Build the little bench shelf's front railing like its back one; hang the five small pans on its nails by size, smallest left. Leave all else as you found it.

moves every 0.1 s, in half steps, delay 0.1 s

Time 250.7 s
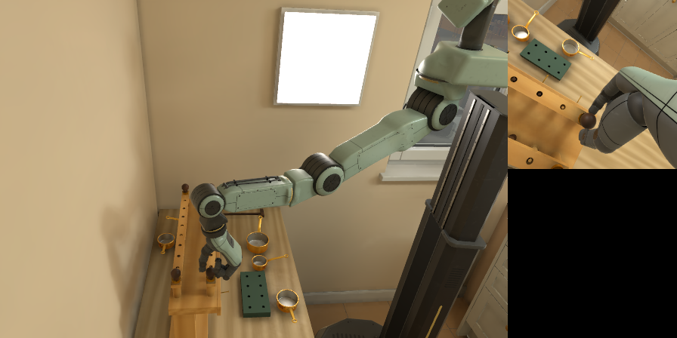C531 R479697444456590496589544508015t520532648i520580650m508553589r487549579e554632477

Rt500503500i500499499
R500500500t500503500i500499499
Rt500503499i501493498
Rt501516496i503480495m500500497r500500498
Rt502528491i505468489m500499496r500500496
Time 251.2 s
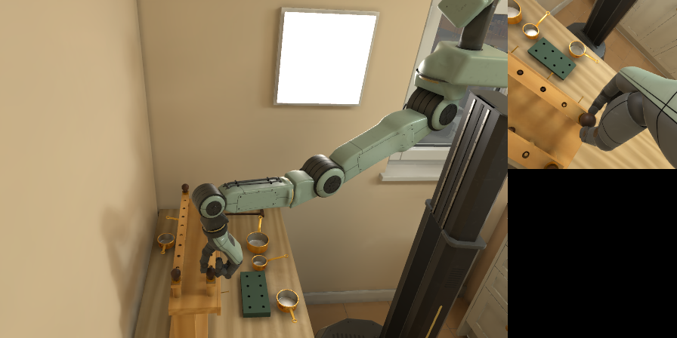C531 R479697444456590493589545514012t520534649i521579650m508553590r487549579e554633477

Rt503533487i506465485m500500496
R500500500500514500500t503533487i506465485m500500496r500500496
R500502498500532500500m500500496r500500497
R498502496500552498500i505465485m500500496r500500497
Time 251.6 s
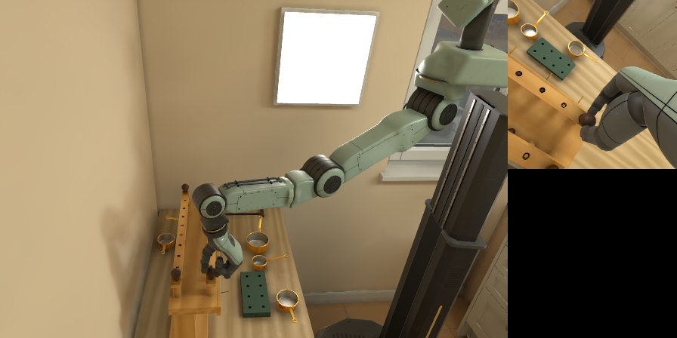C531 R479698444456589494589545512009t520536648i521576650m508553585r487549576e554633477

R497502494500568498500t505532488m500500496r500501497
R497502494500576500500
R495502493500578500500t507532487m500500496r500501497
R493502493500578500500
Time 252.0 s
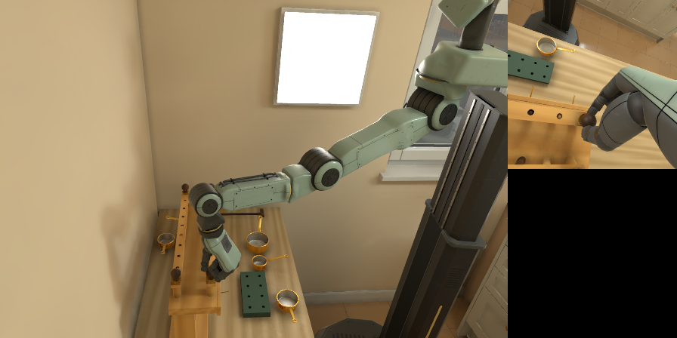C531 R479698444458589517583545467009t517536648i521576650m508553580r487549571e552627477

R493502495498578500500m500501497r500501497
R494502497498578500500
R492502497498578498500
R492500499498578500500
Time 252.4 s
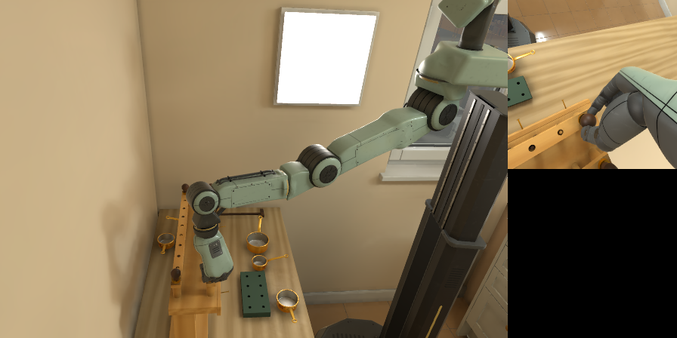C531 R478698443475589537549545426009t518536648i521576650m508553576r487551568e551625478

R492502501498576500500
R492502501498576500500
R492502503498576500500
R492502503498576500500t508533487r500501500
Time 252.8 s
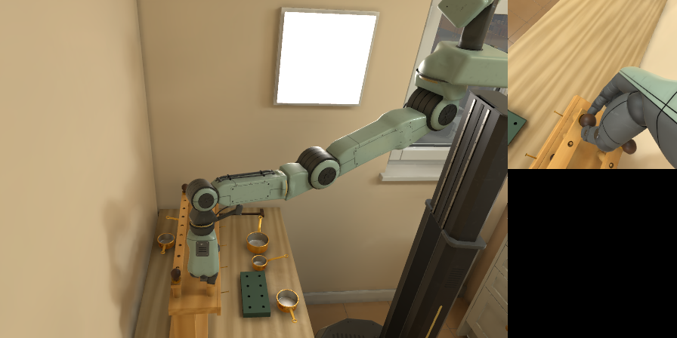C531 R477698443497590544506544411009t518536648i521576650m508554576r487551568e551629480

R493502505500576500500
R495502505500576500500
R495502507500576502500
R497502506500576502500
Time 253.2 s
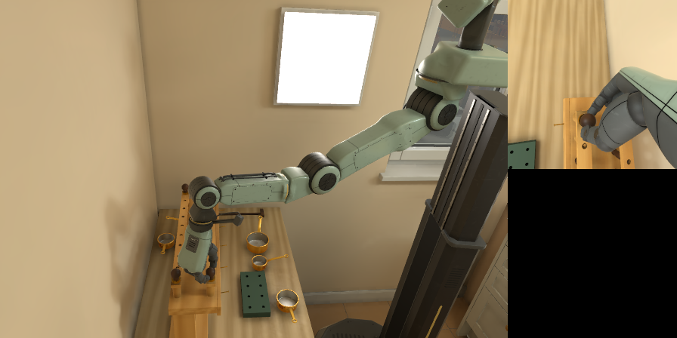C531 R477698444525590537450544426009t519536648i521576650m508554576r487552568e553635482

R497502506498576500500
R499502508498576500500
R499502508500576502500
R501502508502576502500
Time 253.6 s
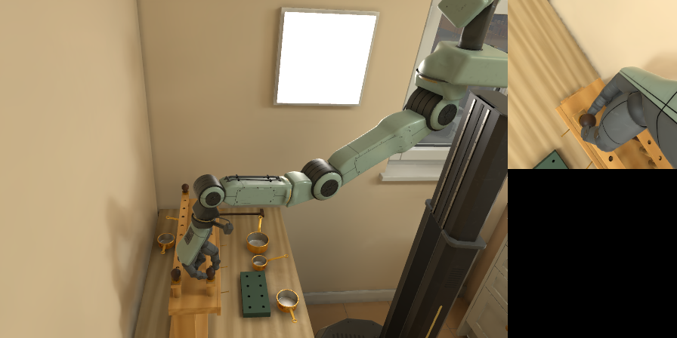C531 R477698445541590516417544466009t519536648i521576650m508554576r487552568e556641483

R503502508500576500500
R503502508500576500500
R505502507502576500500
R505502505502576500500
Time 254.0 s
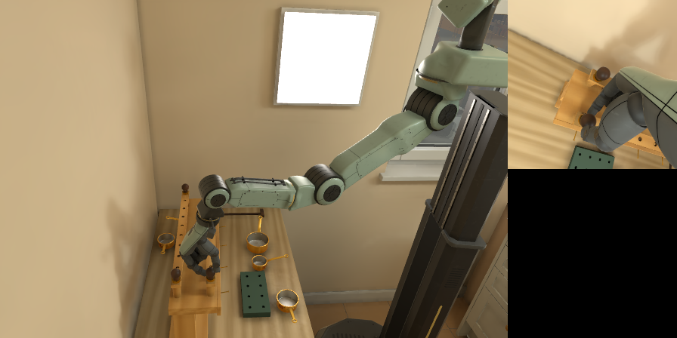C531 R477698445543590491412544517009t518536648i521576650m508554576r487552568e558645483

R507502505500576500500
R507502505500576502500
R508502503502576500500t509533487i506466486
R508502503502574500500
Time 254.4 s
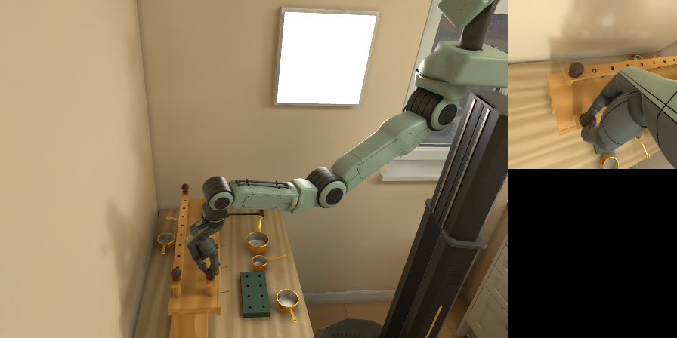C531 R477698446531590468436544563009t518536648i521576650m508554576r487552568e560647482

R508502501502574500500
R508502501502574500500
R508502499500574498500
R508502497500574498500
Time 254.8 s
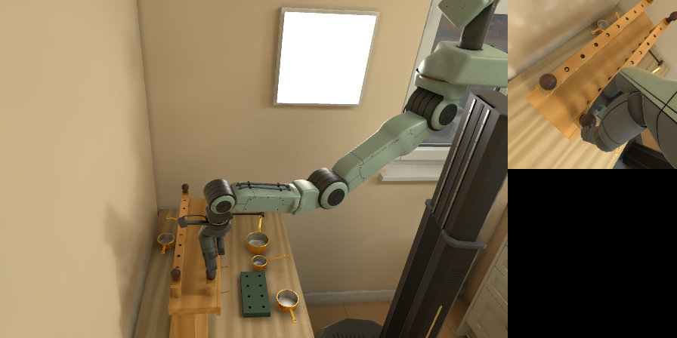C531 R478698446512590458474544586009t518536648i521576650m508554576r487552568e560646481

R508502497502572500500
R507502495502572500500t511533487
R507502495500572498500
R507502493500572498500
